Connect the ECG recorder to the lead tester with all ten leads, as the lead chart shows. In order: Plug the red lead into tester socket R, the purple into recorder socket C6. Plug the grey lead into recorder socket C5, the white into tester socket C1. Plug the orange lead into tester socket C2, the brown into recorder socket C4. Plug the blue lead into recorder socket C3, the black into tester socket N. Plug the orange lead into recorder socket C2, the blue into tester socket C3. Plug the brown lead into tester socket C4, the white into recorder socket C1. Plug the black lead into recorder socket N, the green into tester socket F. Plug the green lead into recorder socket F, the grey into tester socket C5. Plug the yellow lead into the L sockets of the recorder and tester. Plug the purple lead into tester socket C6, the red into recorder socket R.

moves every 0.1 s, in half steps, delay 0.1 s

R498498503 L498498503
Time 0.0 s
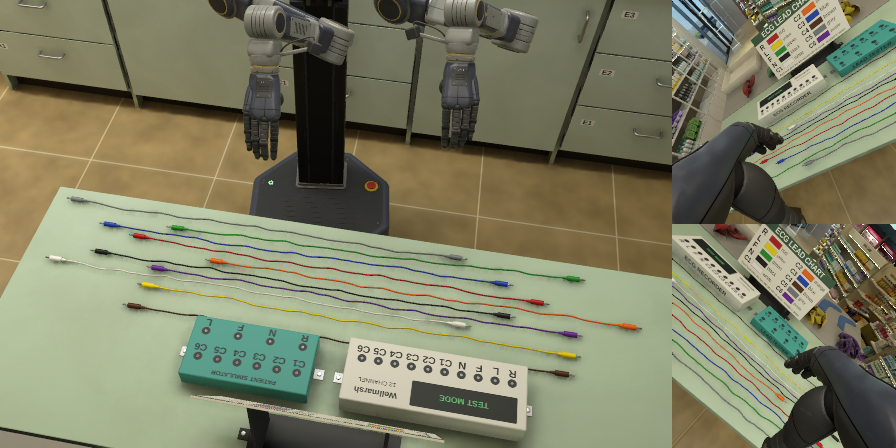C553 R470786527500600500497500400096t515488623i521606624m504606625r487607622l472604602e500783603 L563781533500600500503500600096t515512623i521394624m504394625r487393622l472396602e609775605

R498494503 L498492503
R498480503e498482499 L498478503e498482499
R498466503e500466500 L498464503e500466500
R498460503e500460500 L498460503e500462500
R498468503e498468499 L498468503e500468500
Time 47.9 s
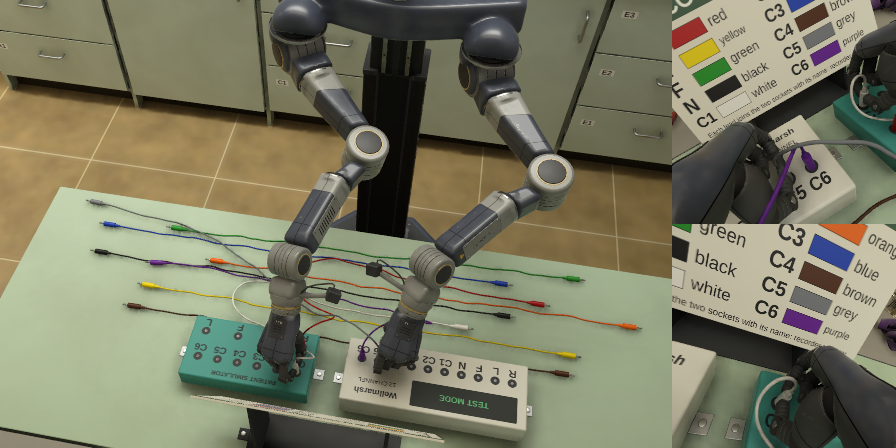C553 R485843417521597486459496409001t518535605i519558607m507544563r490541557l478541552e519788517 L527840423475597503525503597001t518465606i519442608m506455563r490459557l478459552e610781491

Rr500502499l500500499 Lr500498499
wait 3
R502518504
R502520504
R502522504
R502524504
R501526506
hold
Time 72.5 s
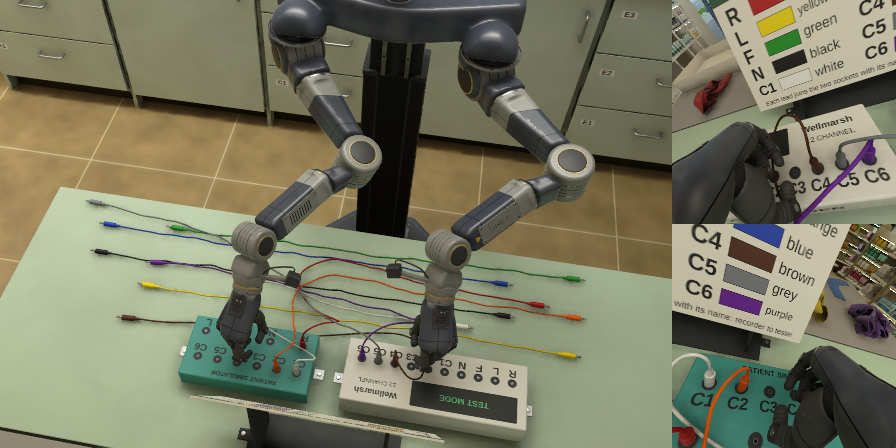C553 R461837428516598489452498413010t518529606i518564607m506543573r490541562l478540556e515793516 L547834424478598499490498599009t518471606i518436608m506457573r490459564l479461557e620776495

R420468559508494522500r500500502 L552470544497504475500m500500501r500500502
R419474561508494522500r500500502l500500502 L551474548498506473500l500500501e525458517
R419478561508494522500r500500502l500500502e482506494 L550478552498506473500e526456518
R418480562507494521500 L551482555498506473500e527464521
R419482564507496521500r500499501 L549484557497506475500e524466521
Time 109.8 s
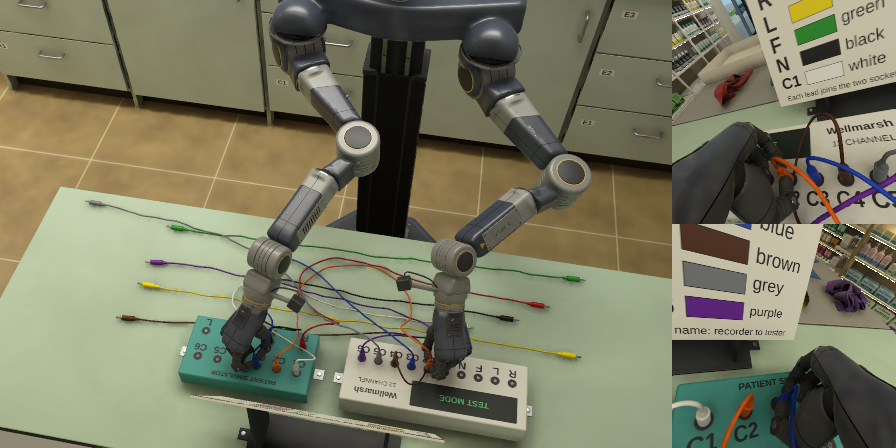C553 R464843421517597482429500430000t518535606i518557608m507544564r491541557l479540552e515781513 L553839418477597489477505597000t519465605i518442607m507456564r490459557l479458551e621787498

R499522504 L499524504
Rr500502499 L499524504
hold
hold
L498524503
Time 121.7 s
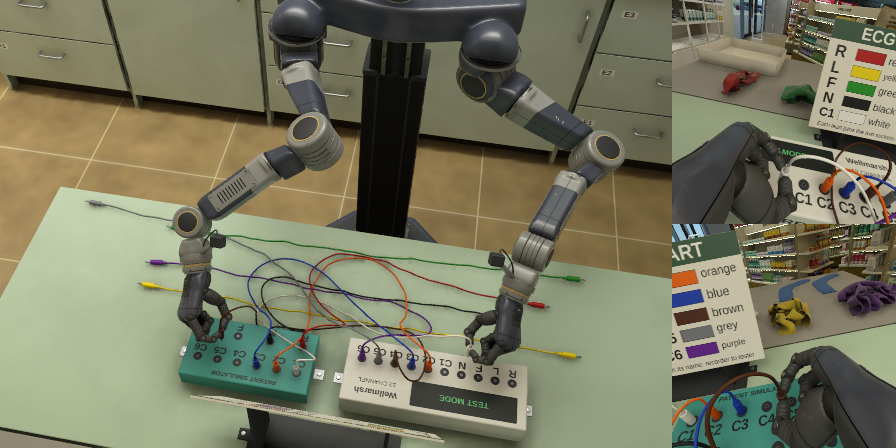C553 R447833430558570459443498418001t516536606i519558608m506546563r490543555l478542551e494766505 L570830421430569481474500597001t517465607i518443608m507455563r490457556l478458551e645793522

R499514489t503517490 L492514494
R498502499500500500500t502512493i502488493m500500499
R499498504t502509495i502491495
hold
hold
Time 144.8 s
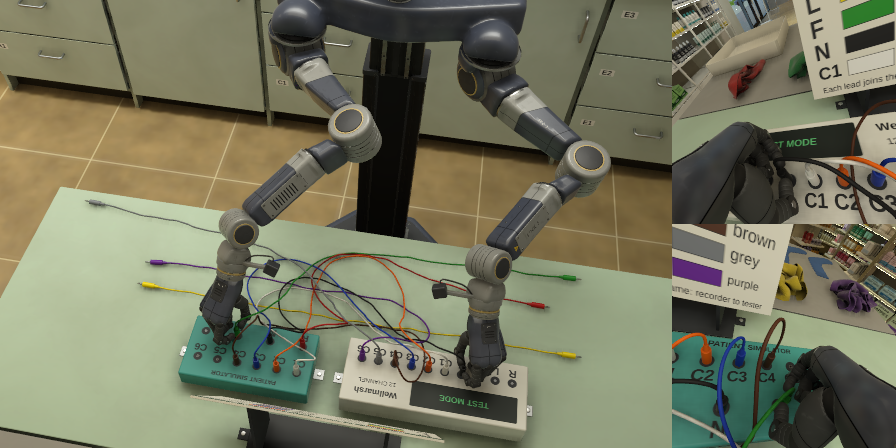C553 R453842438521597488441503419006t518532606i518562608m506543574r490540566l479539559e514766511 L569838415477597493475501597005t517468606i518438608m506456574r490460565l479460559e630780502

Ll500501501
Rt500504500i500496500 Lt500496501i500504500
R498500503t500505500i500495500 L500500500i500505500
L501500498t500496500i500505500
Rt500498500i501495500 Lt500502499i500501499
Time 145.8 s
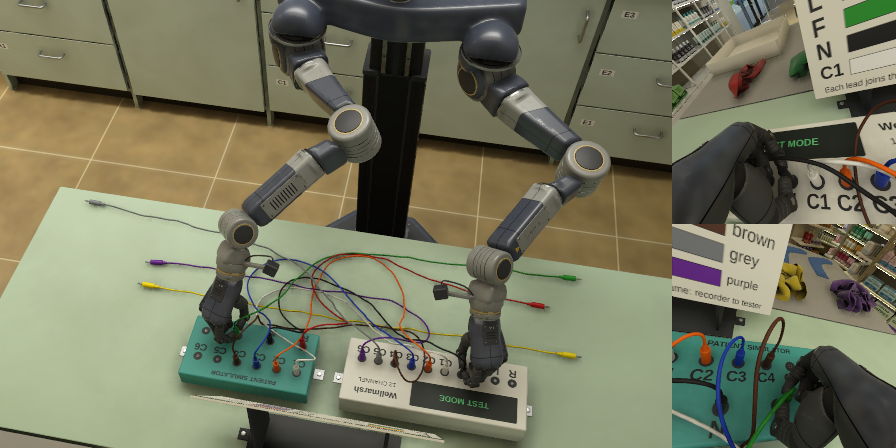C553 R453842438521597488441503419001t518534606i519557608m506544571r490540564l479539557e513767511 L569839415476597493475501597000t517465606i520443608m506456571r490460563l479461557e630781502

R499504504t501512494i502490494m500500497r500500497l501501498 L500504503m500500497r500500497
R499508504t501509496i501492496m500500497l500500498 L501508506m500500497r500500497l500500498
R499514504t501510495i501491495m500500497r500500497l500500498 L501514506m500500497r500499497l500500498
R499516504t501512494i502489494m500500497l500500498 L499516504501500498500
R499518504t502514493i503487492m500500497r500501497l500501498 L499520504m500500497l500499498
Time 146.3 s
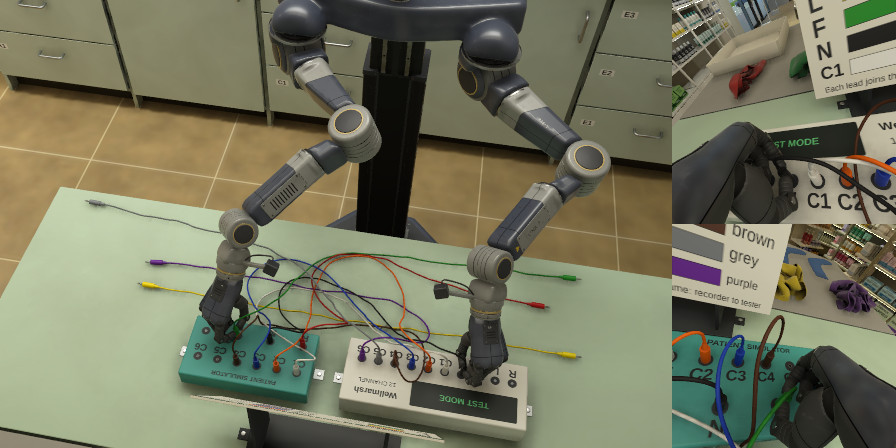C553 R453842438520597488441502419001t518535605i518557607m506544567r490540560l479540554e513767511 L570839415476597492475502597000t518465606i518443608m506456567r491460558l479461553e630781502

R499522504t501516492i503485491m500500497l500501498 L498522503m500500497r499499498
R499524504t501517491i503483490m500501498 L498522503
R500524503t502519490i504482489r499501499l500501499 L498524503t501481489m500499498r499499499l500499499
R502524504m500501499l500501499 L498524503
R502522504t502519490r500501499
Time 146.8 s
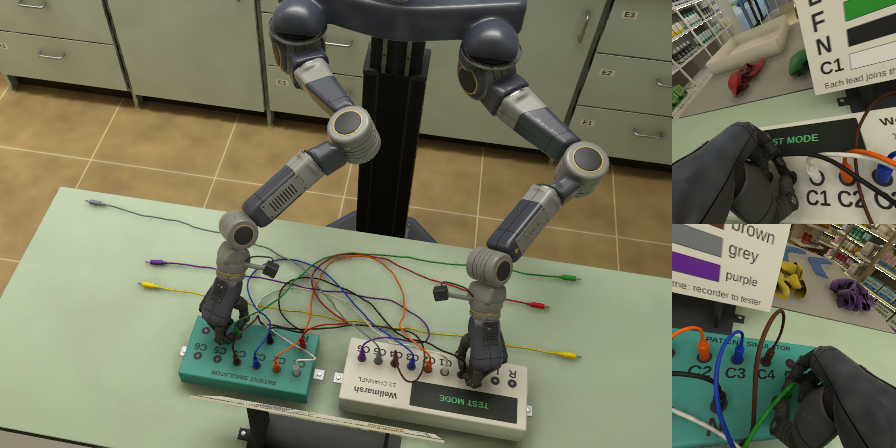C553 R452844438520597487441502419001t518535605i519557607m506545563r490541557l478541552e513768511 L570841415477597492475502597000t519465605i518443608m506456563r490459556l478459551e630782502

Rr500501499 L499518504i504518488r500498499l500499500
hold
hold
R500506503t501514493i503486492 L498508503t501486493i503514492
R499500502t500505498i501495498 L498500503t500495498i501505498
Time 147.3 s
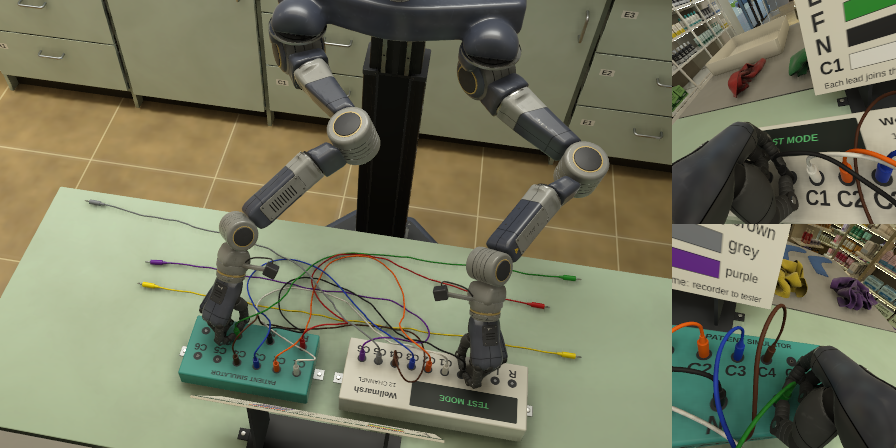C553 R452845438520597487441502419001t518535605i519557607m506545563r490542556l478542551e513769511 L570841415477597492475502597001t519465605i518443608m506455562r490457556l478458551e630783502

Rt500499500i500501500 Lt500501500i500499500r500501500
Rt500497500i500502500 L498500503t500502500i500498500
R498500503t500496500i499504500 L500500503t500504501i499496500
R496498505t500496500i499504500 L502498504t500505501i499496500
R491492508t499496500i499505500m500499505r500500503l500498504 L508492506t499505501i499495500m500501505r500501504l501502503
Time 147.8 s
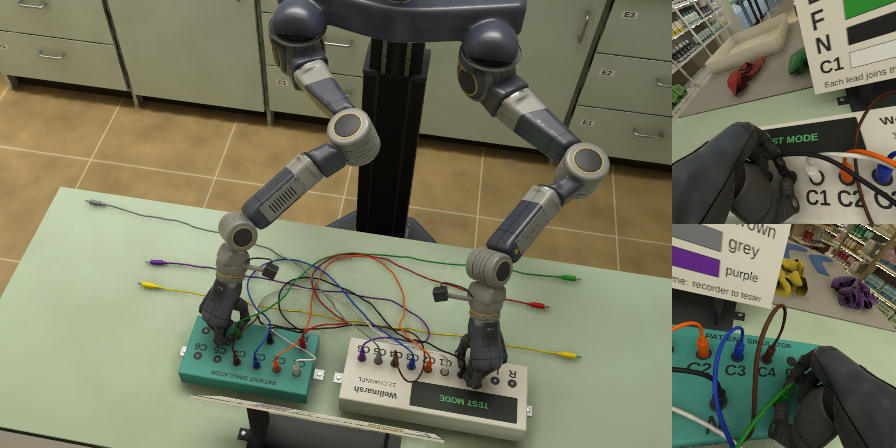C553 R452845438521597488441503419006t518531605i518560607m506545563r490542556l478542551e513769511 L570841415477597493475501597005t519468606i518440608m506455562r490458556l478458551e630782502

R483484512t500499501m500499506r500499504l500499503e487486494 L515484510t499502500m500501506r500501503l500501503
R467474525t500500501m500500506r500500505l501498506 L526476515m500499507r500501507l501502505e520486513
R453466537m500500506r500500504 L537470521m500500506r500501505l500501503e526480518
R439462549502498507500m500500505r500500503l500500503 L545466530499502494500m500500505r500500504l500500502
R433462559506494515500m500500502r500500502l500500502 L547466540501504488500m500501504r500500502l500500502
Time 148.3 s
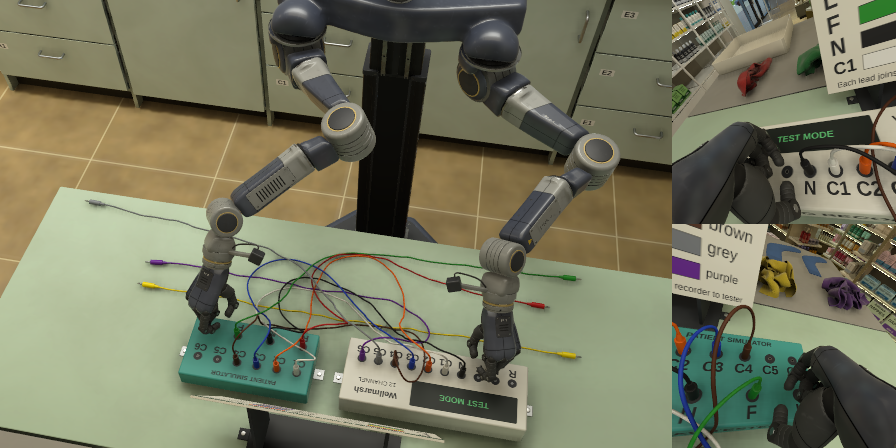C553 R444839444520597488441502419010t518530606i518564607m506544571r490542562l479539557e510764510 L577836419478597493475502597010t518471606i518436608m506456571r490460563l478461556e635779506

R431464565508492519500m500500502r500500502l500500502 L551468545501506483500m500500502r500500502
R432470566507492521500e487496494 L551472548500508477500m500500501e534464532
R434474568507492521500r500499501e484496495 L550476552500508474500l501500502e527460534
R433478569507492521500r500499501e482502494 L549478554501506476500r500500501e528466532
R431482571508494519500e476504491 L549482557503506477500e527470539
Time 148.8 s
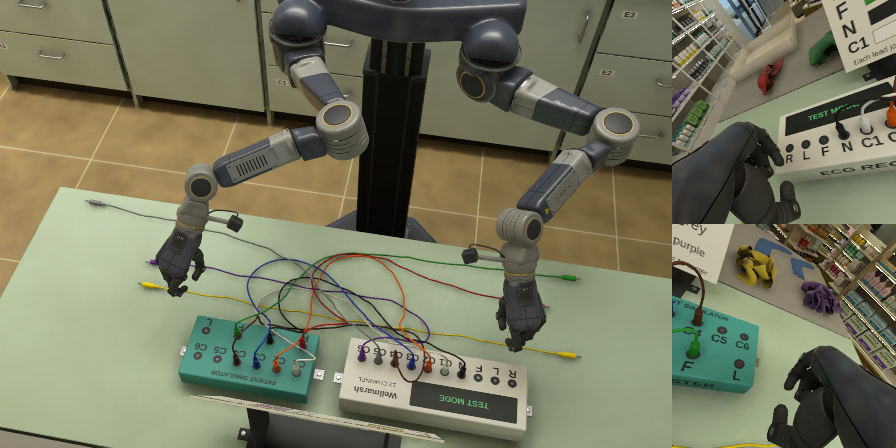C553 R425831462502600495447497415010t518530606i518564607m506544574r490541565l478539559e507762509 L592828431496600493481506598010t518471606i518435608m506456574r490459565l479461559e645771515

R431484571508494519500r500499501e472506491 L548484556502508478500e525468540
R431484571506494518500e467510490 L548488556500508477500e522472540
R433488572506494518500e463514489 L548492558500506477500e522472546
R432492574506492518500e460516489 L548494558502506478500
R432494574506492518500e457518489 L548496558502506478500
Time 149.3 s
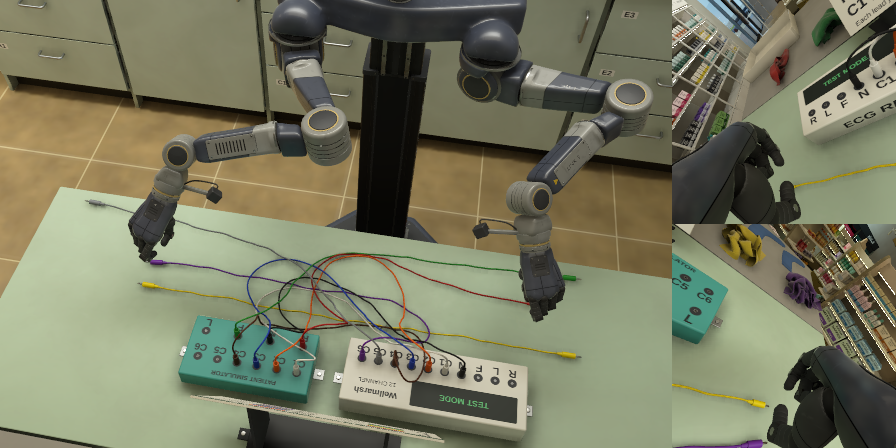C553 R406826482485599502453494412010t518530606i518564607m506544574r490540566l478539559e500764507 L607825446516598493489509599010t518471606i518435608m506456574r490459566l479461560e653763528

R432496574506494518500e452524490 L547502560502506478500
R433500572506494518500e451526492 L547504560502508478500
R435504573506494518500e444524494 L547508560502508478500
R433508575506494518500 L546514562500506477500
R432508574507494521500 L545514559500506477500
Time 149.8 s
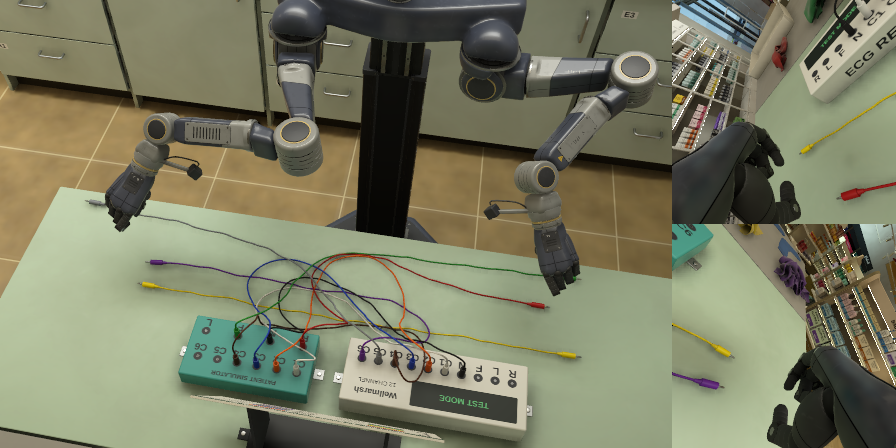C553 R388826502468594506460493409010t518530606i518564607m506544574r490540566l478539559e486770505 L621826462536593492498509600010t518471606i518435608m506456574r490459566l479461560e658757543

R435512573507492521500e437538506 L544520557501508476500
R436518572507492521500e436538510 L542528556501508476500
R437524570507492521500e439538513 L542534553501506476500
R438530569508492522500e442548518 L538540548500506474500
R440534567509492525500e445558525 L535544543501508473500
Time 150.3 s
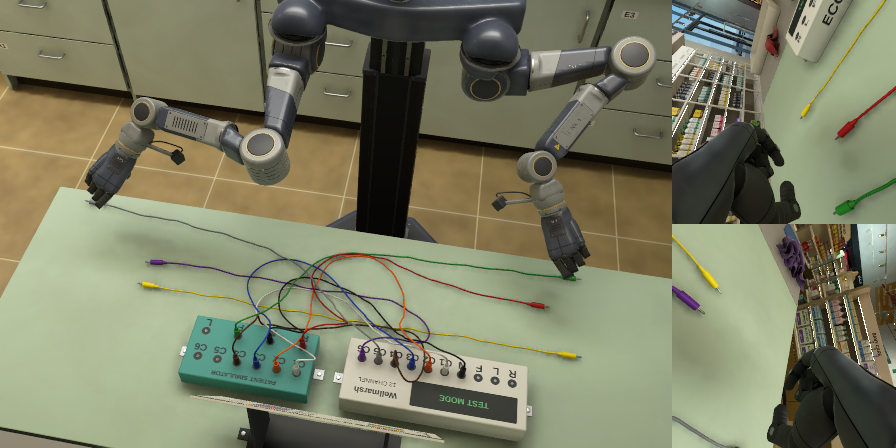C553 R369831521450586510469492405010t518530606i518564607m506544574r490540566l478539559e468780507 L634833477555583489507508599010t518471606i518435608m506456574r490459566l479461560e660758556

R443544562509490527500e455564528 L527546534501508473500
R451554556509490527500e465566531 L519548525500508477500
R463554540505494522500e478556528 L513544516500504487500
R476550524503496515500 L508538509499502494500
R489542511 L505530504
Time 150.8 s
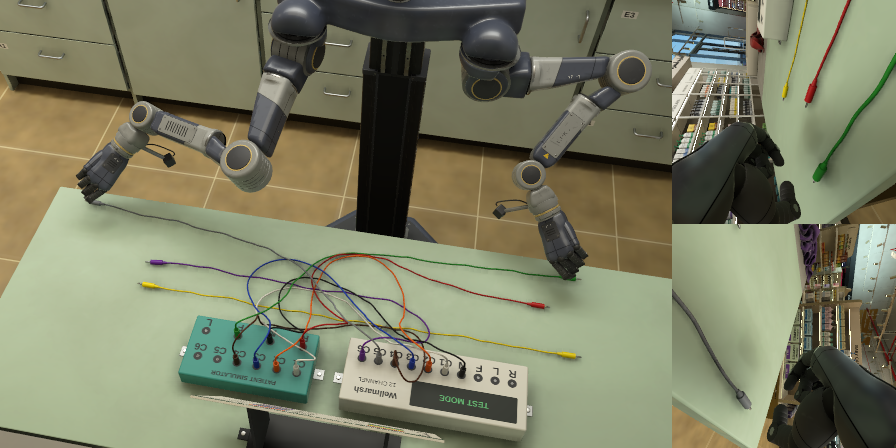C553 R356843535431572511477493403010t518530606i518564607m506544574r490540566l478539559e456796514 L640845484569571486514506599010t518471606i518435608m506456574r490459566l479461560e661768560

R496534505 L502524501
R499518502 L502514501
hold
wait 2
L499498502
hold
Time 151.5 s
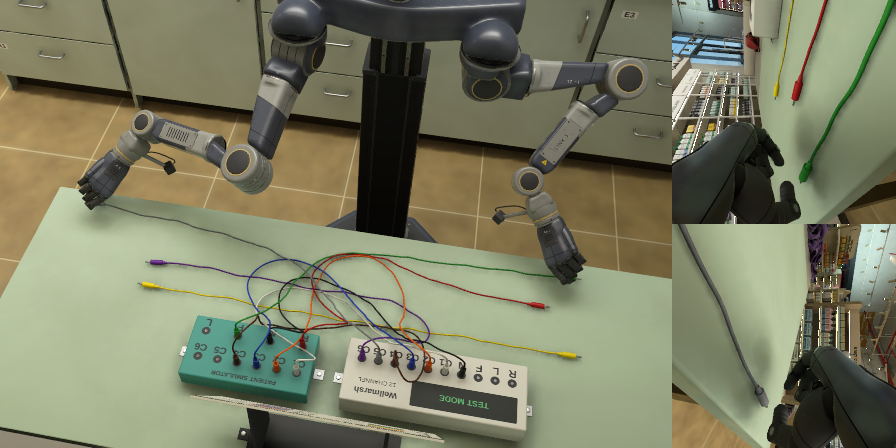C553 R354849536430571511478494403010t518530606i518564607m506544574r490540566l478539559e456802517 L640849484569571485514506599010t518471606i518435608m506456574r490459566l479461560e661773560

hold
R502498501
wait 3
R499516502t499502500i500499500e499504502 L503514502t500498499i500502499
R500532503500498500500t500507498i501494498m500500498r500500498l501500499e498510506 L504530501501498498500t500492497i501507497m500500498r500500498l500500498
R500532503t500502499i500498499m499500500r499500500l501500500 L502532501t500497499i500502499m499500500r500501500l500501500
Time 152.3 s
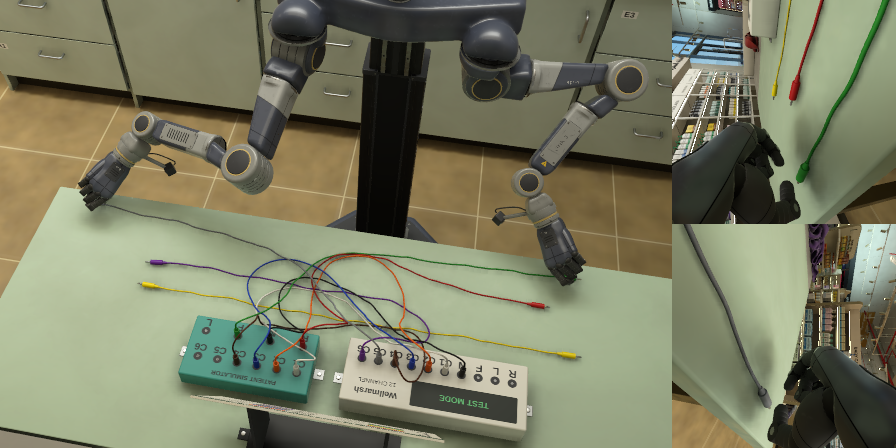C553 R354851535430571511478494403008t518531606i518564607m506544574r490540566l478539559e456802517 L641852484569571486514506599008t518470606i518436607m506456574r490459566l479461560e661773560

R500524503t501507497i501493497m500500498r500500498l500500498 L502524501500500500500t501493498i501507498m500500498r500500498l500500498
R500520503t500499500i500499500m500500501r500500501l500500501 L500518503t500502501i500500501m500500501r500500501l500500501
R500514503t500504499i501495499m500500499r500500499l500500499 L500514503t501497499i501505499m500500499r500499499l500499499e499506492
R500508503t499496502i499503502m500500502r500500502l500500501 Lt499504502i499497502m500500502r500500501l500500501e499502492
R500504503i499503502r500500501 L502502501t500503502i499496502r500500501
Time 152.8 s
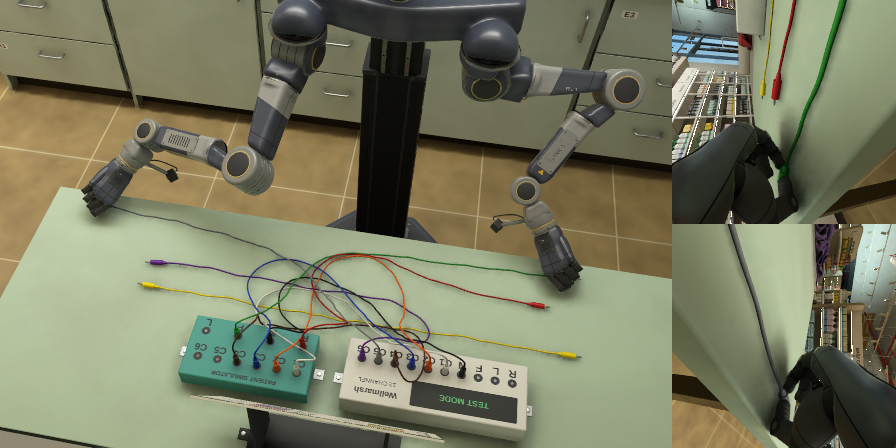C553 R354857536430570510479494402001t518535605i519559606m506543573r490540565l479539559e456805519 L641857483570570486514506599001t518465604i519441606m506457572r490459565l478461558e660778558

Rt500496502i499504502
Rt501496502 Li499497501
Rt501496502 Lt501503502
Ri500501501 Lt501503503
Rt501502501i500495500 Lt501497501i501505500
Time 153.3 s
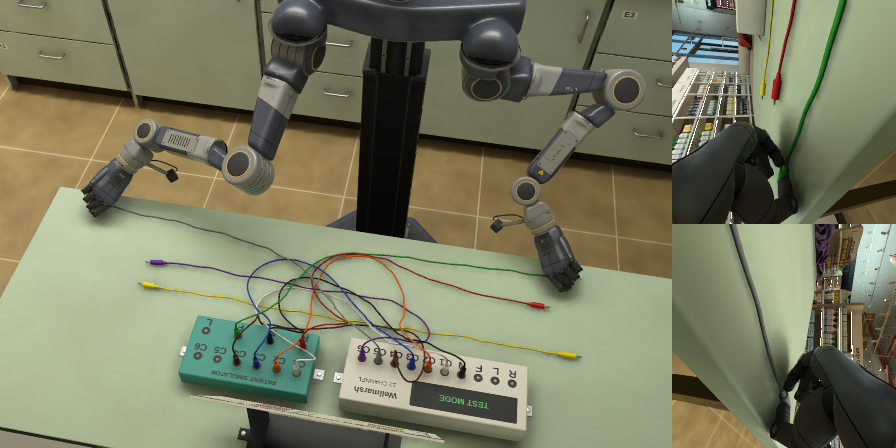C553 R354857536430570510479494402006t516533605i518562608m506544574r490540566l478539559e456805519 L641857483570571486514506599004t517466605i518437608m506457574r490460566l478461559e660778558

Rt501503501
Ri501495500 Li501505500
Rt501503501i501495500 Lt501503500i500501499
Rt501501499i501497498 Lt501495497i501507496m500500499r500500499l501500499
Rt502508495i502490494m500500497r500501498l501500498 Lt502488493i503513492m500500497r500500497l501500497
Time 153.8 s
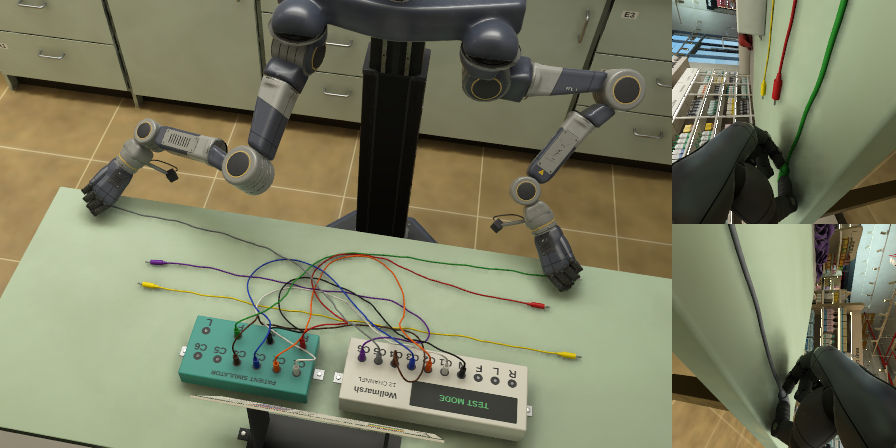C553 R354857536430570510479493402001t517535607i518558609m506543574r490540566l478539559e456805519 L641857483570570486514506599001t517465605i518441608m506457574r490460566l478461559e660778558

Rt503515490i503484489r500500497 Lt503482490i504517489
Rt503518489i503483489m500500497r500500497l501500497 Li501517490m500500497r500500497l501500497
R502498501t503519489i503482488m500500497r500500497 L496502505m500500497r500500497l501499498
R502490501m500500497r500500497l501500498 L502488501m500500497l501499498
R504474501m500500497r500500497l501500498 L499472502i503518489m500500497r500500497l500500498
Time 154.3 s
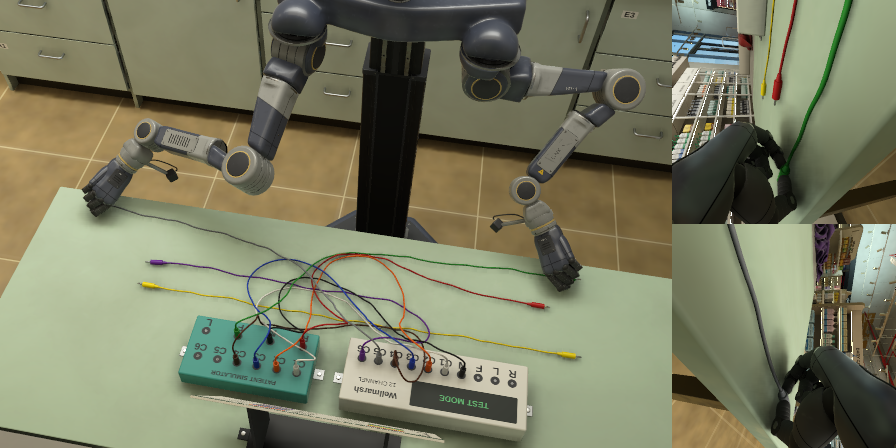C553 R355857536430571511479494402000t517535606i519558608m506544570r490540562l479539556e456805519 L641857484569571486514506599000t517464606i520442608m506457569r490460561l479460555e661778558

R510458500t502515491i502485491m500500497r500500497l500500498e506478487 L492458504t503486491i502514491m500500497l500500498
R513448500t502510494i501489494m500500497l500500498e509472482 L486448504t502490494i501510494m500500497r500499497l500500498
R517442498t502508495i501491495m500500497r500501497l500500498e512472481 L483442505t501492496i501508496m500500497r500499497l500499498
R514454498m500500497l500501498e511478486 L486454504m500500497
R504478501 L493478502m500499498r499499498l500499499
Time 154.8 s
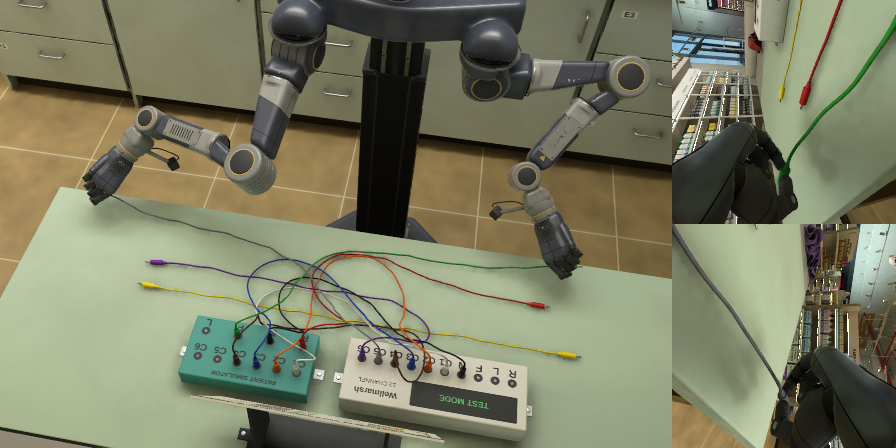C553 R358844535430570510479494402001t518535606i519557608m506544565r490541558l479539553e458800515 L638844484570571486514506599000t518464606i518442608m506456565r490459557l479460552e661771559

Rm500501498r500501499l500501499 Lt501492495l500499499
Rl500501499 Lm500499499r499499499
Rr499501499 Lr500498499
R502500501r499501499l500501499
hold
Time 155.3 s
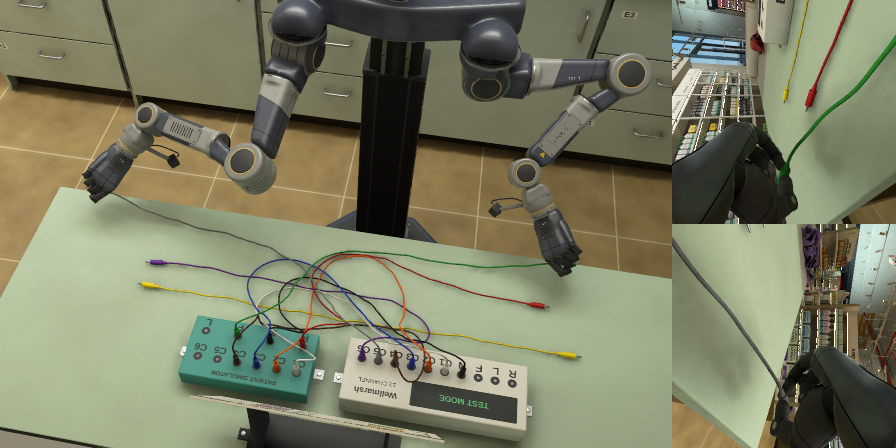C553 R358843535430571511479494402001t518535606i519557608m506545563r490542556l478541551e458798515 L637843484570570486514506599001t518464606i518442608m506455563r490457556l478458551e661769558

L502502501
hold
hold
hold
R497478472499500494500 L494478485499498512500
R496456441497500488500e506452479 L489456466497496523500
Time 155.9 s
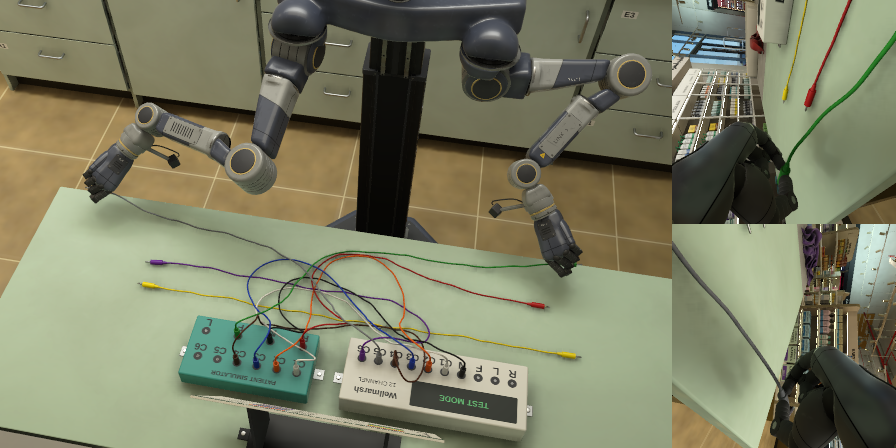C553 R358843535430571511479494402001t518535606i519557608m506545563r490542556l478542551e459798514 L637843484570570486514506599001t518464606i518442608m506455562r490457555l478458551e661769558

R498444425494502482500t501510495i501491495r500501500e507436475 L482448455498496529500
R501444422492502481500t501509496e507434478 L476452453499496530500
R506444418492502481500e509436482 L473454453498496532500
R509446418492502478500i502492495 L472458455495496532500
R513448419490500477500 L469462455495496532500e493480479
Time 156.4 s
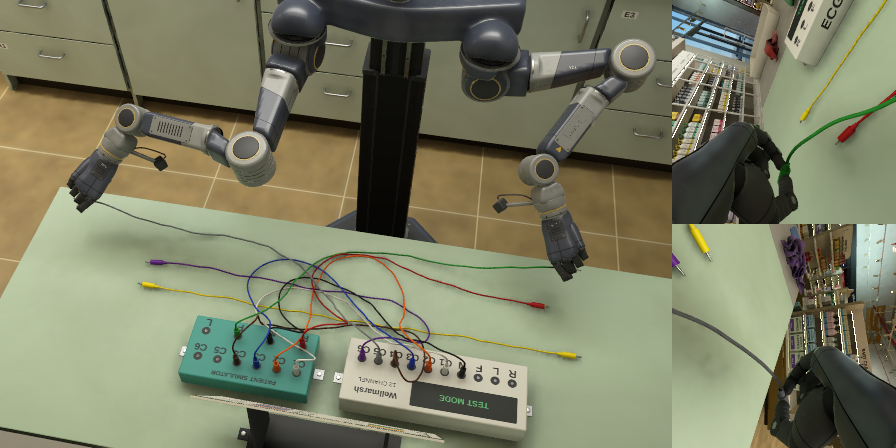C553 R358830515442581507477492403001t518534606i518557608m506545563r490543556l478542551e461783509 L631832472550586488508510599001t518464606i518442608m506455562r490457555l478458551e660759556

R520450419490500477500 L466468456496496530500
R528452420489502476500 L465472457496496530500
R535458420485502473500 L467476458495496532500
R544462422483500474500e515452497 L467478458495496532500
R551466426483500474500 L465480460496496530500
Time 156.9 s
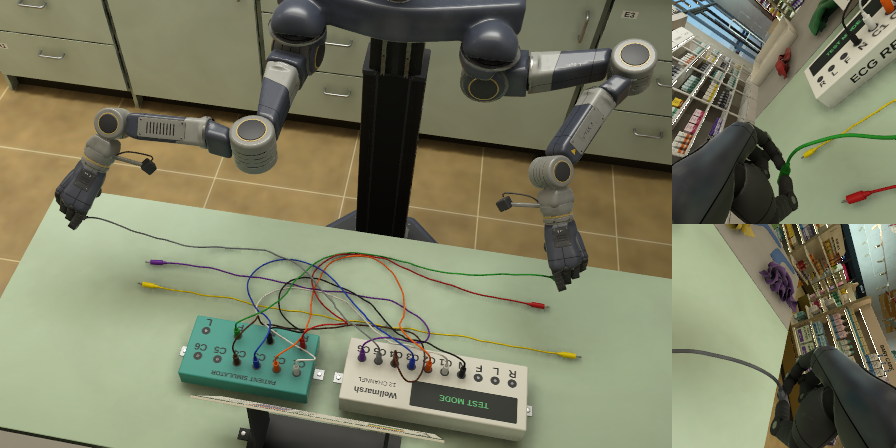C553 R365818492462592499473488404001t518535606i519557608m506545563r490543556l478542551e463770507 L621824460523596486500514599001t518464606i518442608m506455562r490457555l478458551e659757551

R559472432482500471500 L464484462496496530500
R566480435482498468500 L464488462496498530500t500492495e497516475
R573488440482498468500e524472499 L464488462496498530500
R579494445482498468500e530476498 L466490463496496530500
R581498452484498469500e532482498 L466494463497496533500
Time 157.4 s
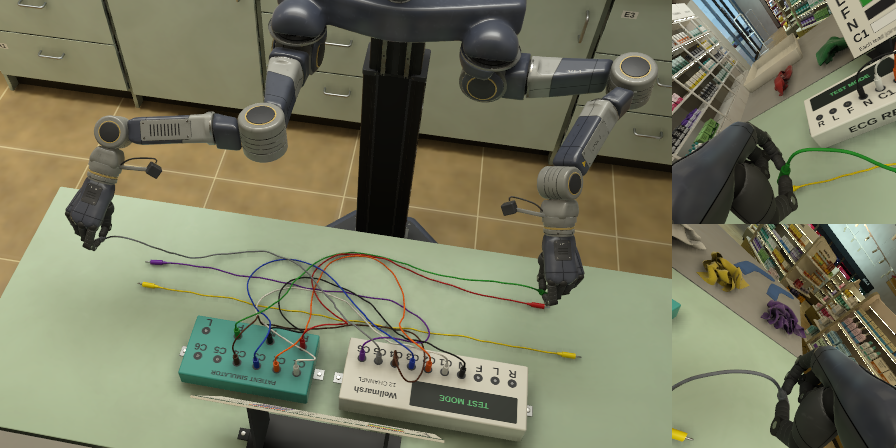C553 R383812472489598483469480407001t518535606i519557608m506545563r490543556l478542551e469761506 L610820448495599484493516599001t518464606i518442608m506455562r490457555l478458551e659761545

R585504457485498468500e534482499 L466496466498496532500
R588512460488498467500e531488499 L468498467496496530500
R588518463490498467500e531492499 L469500465496496530500
R586522466493498467500e528494499 L470504466498496532500
R584526464494496465500 L472506468499496530500
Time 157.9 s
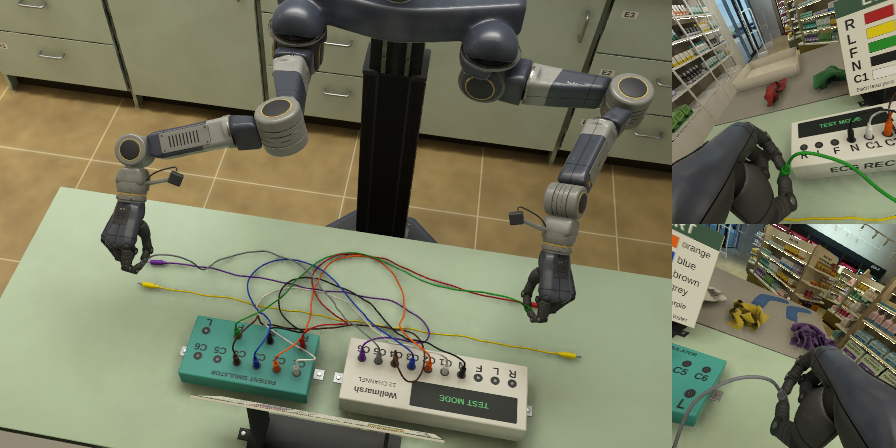C553 R408814459518594470464478409001t518535606i519557608m506545563r490543556l478542551e479756506 L600819438467593482484514598001t517464606i518442608m506455562r490457555l478458551e657770538

R580532464496498463500 L472510468499496530500
R574536461499498463500 L474512469499496530500
R566540458501498463500e497516498 L475516470501496531500
R554542454500500464500e484518498 L478518470499496530500
R539546447499502469500t501510494i501491495e477530497 L479522468499496530500
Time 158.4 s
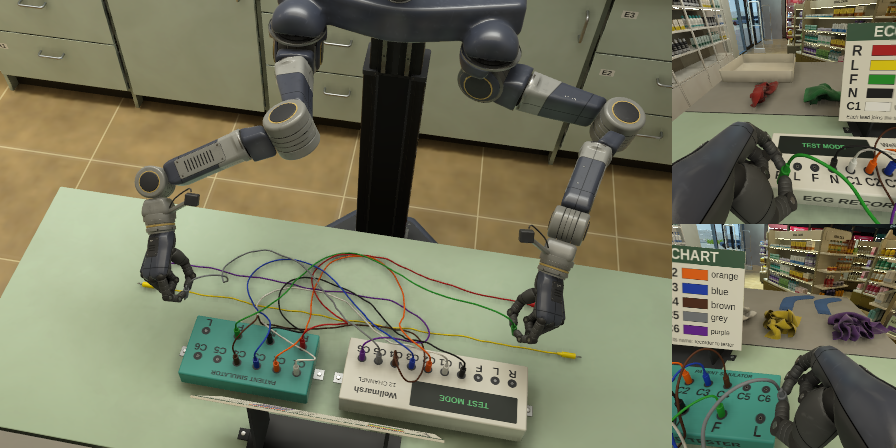C553 R430822447549581469460489409001t518535606i519557608m506545563r490543556l478542551e482759505 L592822428443580481478508597001t517464606i518442608m506455562r490457555l478458551e654782533

R526546441500502477500t501512493i501489494e474538497 L482526468499496527500
R512540446501500488500t501514492i502487492 L485528470
R499530453501500496500t502516491i503485491 L488528473499498504500
R493522464t502518489i503484489 L492524478
R493516474t503519488i504482488 L494520485
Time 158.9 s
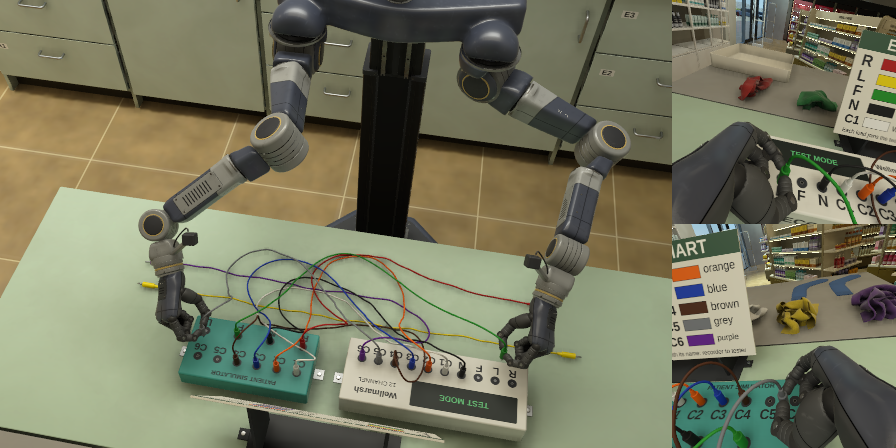C553 R437833432563571469459497409001t517535606i519557608m506545563r490543556l478542551e475768505 L587829419430568479474503597001t517464606i518442608m506455562r490457555l478458551e649793528

R494508488t503518489i503484489 L495508493
Rt502513492i502487492m500501499r500501499
R499496502t502509495i502492495 L500498503
Rt501509495
hold
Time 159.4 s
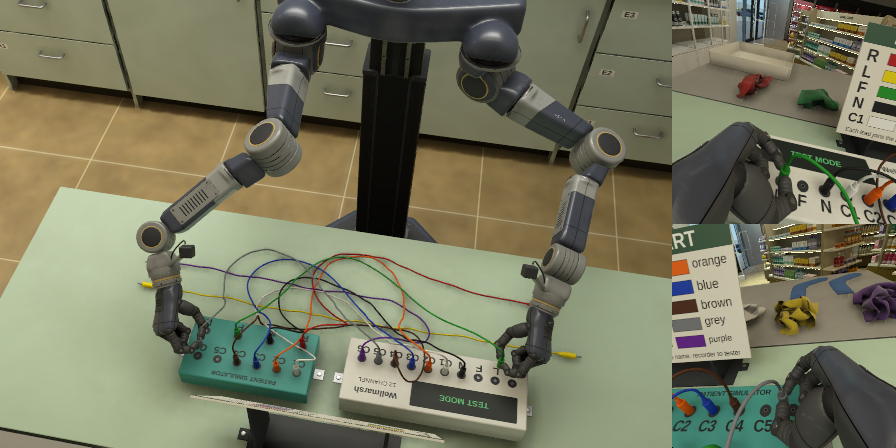C553 R436836428563571469458497409002t517535606i518557608m506545562r490544555l478542550e473771505 L586832417430568478474504596001t517464606i518442608m506455562r490457555l478458551e647795526

Rm500500501
hold
R499500504 L498496503
hold
L498496503
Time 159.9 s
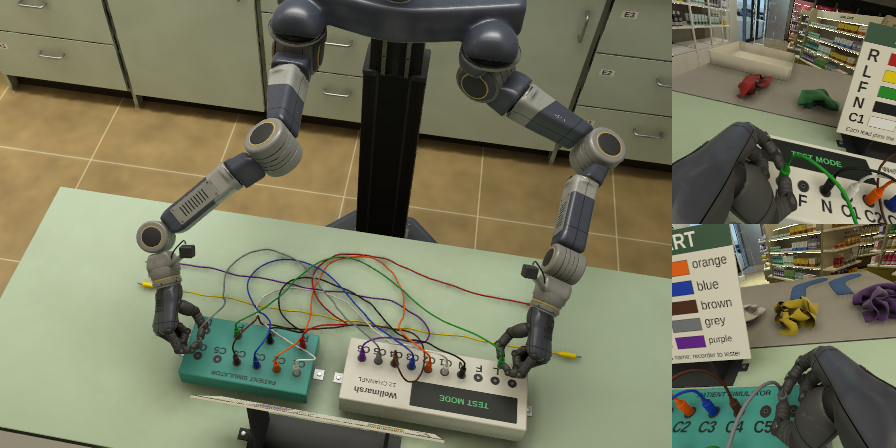C553 R436836428563571469458497409002t517535606i519557608m506546563r490544555l478542550e473771505 L586832417430568478474504596001t517464606i518442608m506455562r490457555l478458551e647795526

R498498503
hold
hold
L499498502
R510498497 L488500499e496492486
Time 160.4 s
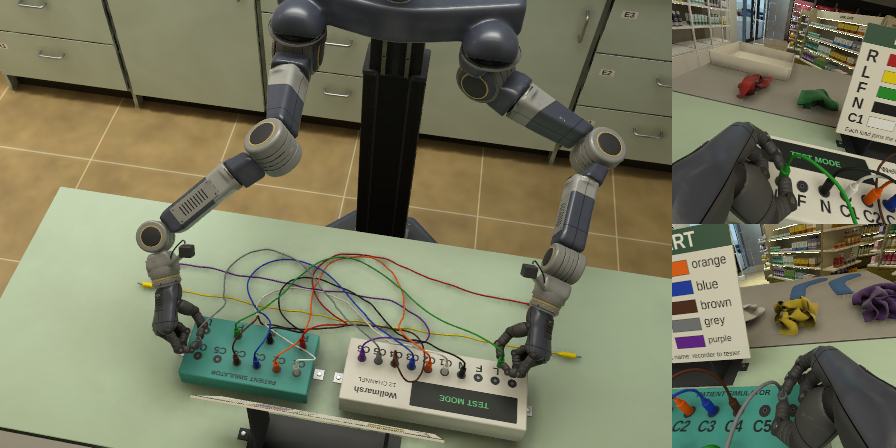C553 R436836428563571469458497409002t517535606i519557608m506546563r490544555l478542550e473771505 L586832417430568478474504596001t517464606i518442608m506455562r490457555l478458551e647795526

R527500488501500498500 L468500492500500503500e489490476
R535502484 L457502489
R533506488 L462506490499500504500
R522510492 L474510495
R514512496501500498500 L484512498
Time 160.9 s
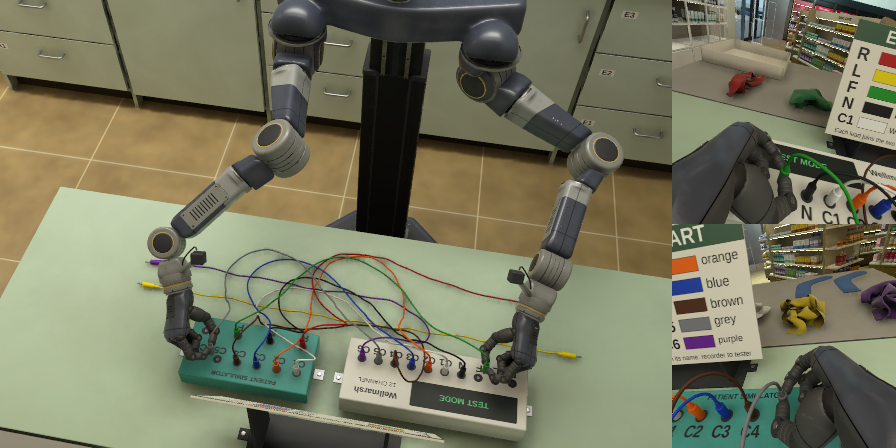C553 R443837425563571469458498409002t517535606i519557608m506546563r490544555l478542550e477771505 L578833414428566479474503597001t517464606i518442608m506455562r490457555l478458551e644794521

R506508499 L490510500
R500504503
hold
hold
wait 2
L500498503
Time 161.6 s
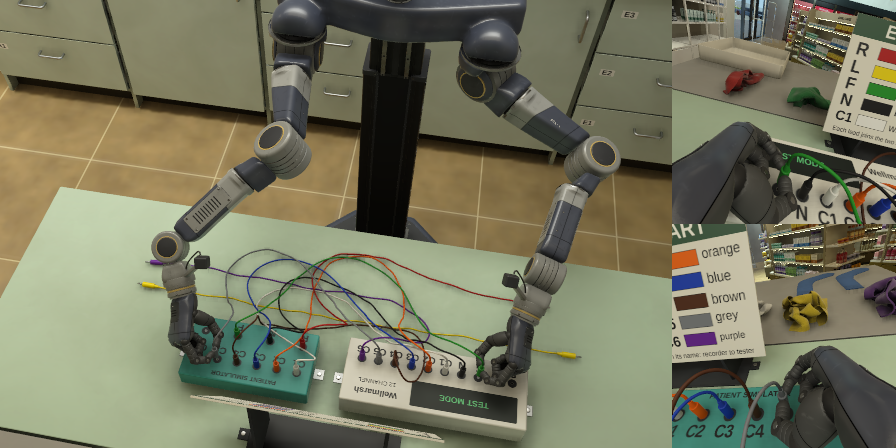C553 R444839424564571470458499409002t517535606i519557608m506546563r490544555l478542550e477772505 L576835413428566478474503596001t517464606i518442608m506455562r490457555l478458551e643795520

R499500504
R499502504 L500502503
R500504503 L499504504
R500506503e496502502 L499504504
R500506503e492498501 L499506502
R499506502e492504501 L499508502
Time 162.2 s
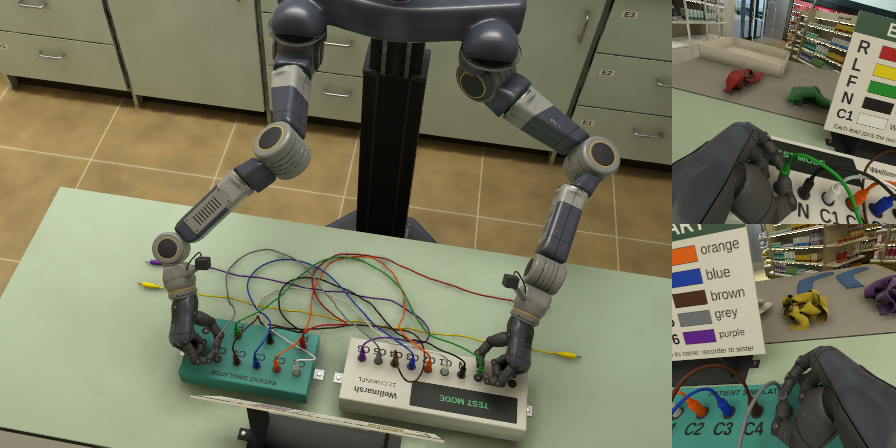C553 R444840424564571470458499409002t517535606i519557608m506546563r490544555l478542550e477773505 L577836414428566478474503596001t517464606i518442608m506455562r490457555l478458551e643796520

R499508502 L498508503
R499512504 L499512504t500491495i502509496
R500514503t501511494i501490494r500499500 L498514503t499489493i502511494
R500516503t502513493i502488493 L497516500502500501500t500487492i503512493
R500516503t502515492i503486492 L496514502t501485491i503514491
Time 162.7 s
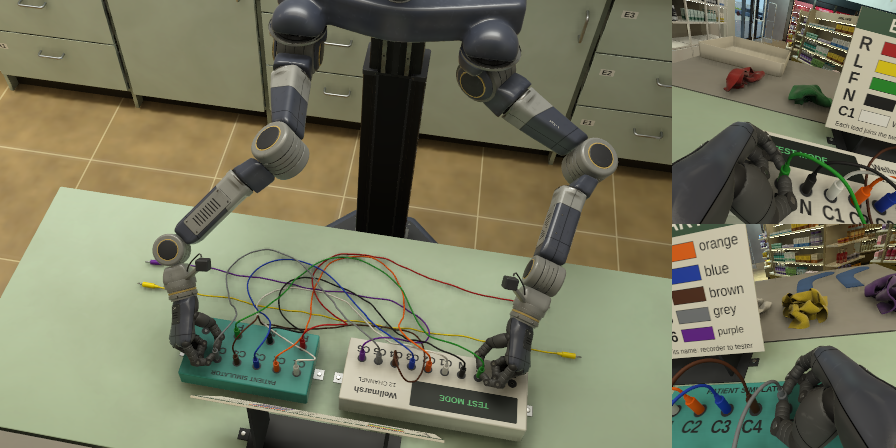C553 R444842424564571470458498409002t518535606i518557608m506546563r490543555l478542550e476773505 L576838414428565478474503596001t517464605i518442608m506455562r490457555l478458551e642798520

R500512503t502516490i503485490 L498510503t501484491i502516490
Rt502518489i504483489 Lt502483490i500517489
Rt502519488
hold
Lt503482489
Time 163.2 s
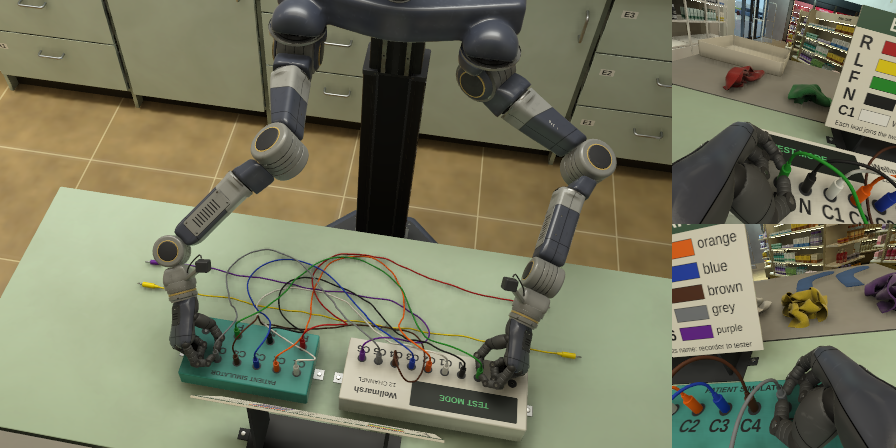C553 R444842424564571469458498409001t519535606i518557608m506546563r490543556l478542550e476774505 L576839414427565478474503596001t516464605i519442608m506455562r490457555l478458551e642799520

Rt501515492i503486492 Lt502486492i503514492
R500504503t500505498i501495498 L499504502t501495498i501505498
R499502502t500499500i500501500 L498500503t500501500i500499500
R499500502t500497500i500502500 Lt500502500i500498500
R500500503503500502500t500496501i499504500 L498500503500500497500t500503500i500497500
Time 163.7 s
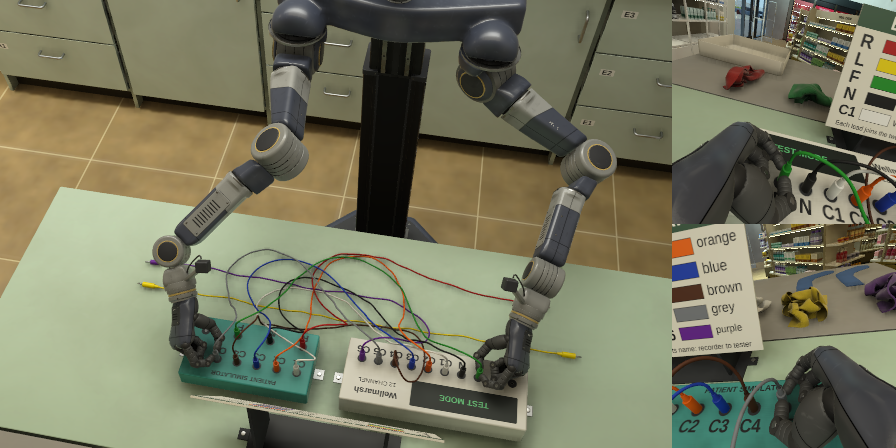C553 R444843424564571470458499409002t519534606i518558608m506546563r490543556l478542550e476774505 L576839414427565479474502596001t517465605i518441608m506455562r490457555l478458551e642798520

R502496504507500513500 L498496503503500487500e500466480
R503492502510500526500t500499500i500503500m500499502r500499502l500499501 L498492503507500475500t500501500
R502492501514500531500t499501500m500499505r500499504l500499503 L499492502508500471500t500501500i500499500m500501503r500502502l500501502
R502494501515500532500m500500506r500498507l501498506 L499494502509500469500m500501506r500501504l500501503
R502494501515500532500m500500506l500500504 L497494500508500468500t501501501r500502507l501502506
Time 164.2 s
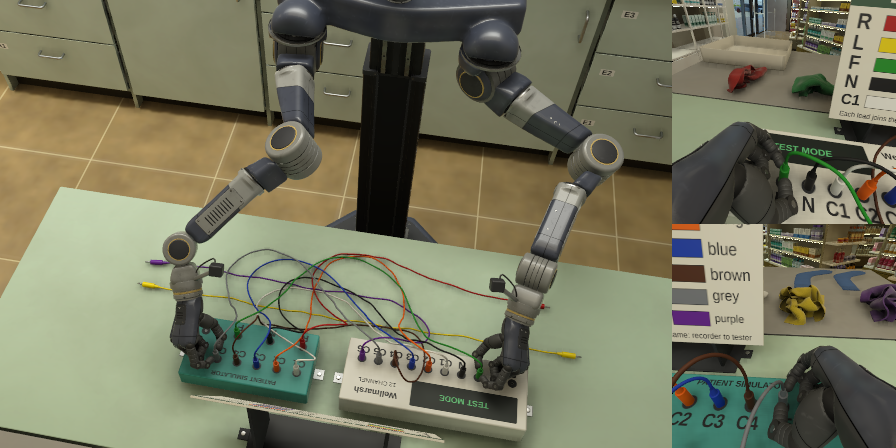C553 R444842424549584477458499409007t518532607i518562608m506545566r490542558l478541553e483772504 L577839414440578482474502597005t517467605i518438608m506456564r490458557l478459552e642790516

R503494500514500534500m500500505r500500502l500500502e540498504 L496494502508500468500m500500506l500500504e480456464
R502496501514500534500m500499505r500500502l500500502 L496494502509500469500m500500506r500501502l500500502
R502494501512500530500r500500502 L497494500509500469500r500500502l500500502
R502496501508500519500r500499503 L497496500508500468500m500500503r500500502
Rr500500502l501500502 L497496500508500471500
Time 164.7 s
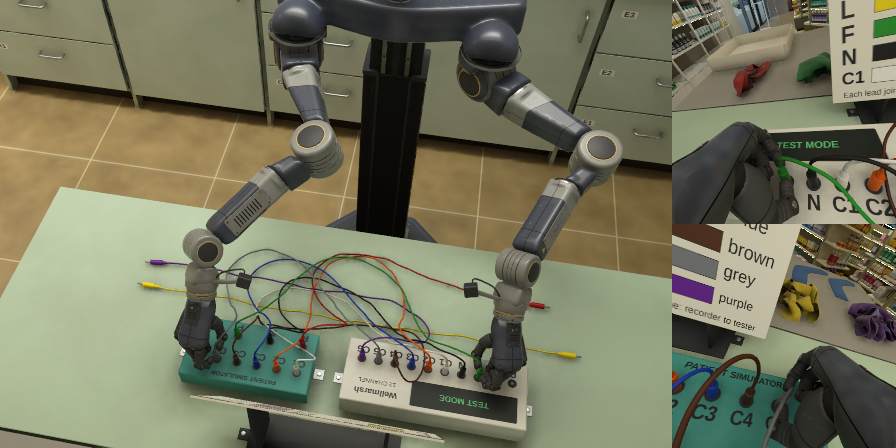C553 R444841424522597489459499409006t518532607i518562608m506544574r490541564l478540557e495772506 L577839414466593489475502597006t518468606i518438608m506456573r490459563l478460557e637779507

L496496502505500481500r500500502l500500501
R498500503r500500501 Ll500500501
Rl500499501
L500498503500500500500
Rt500504500i500496500 Lt500496500i500504500l501501501
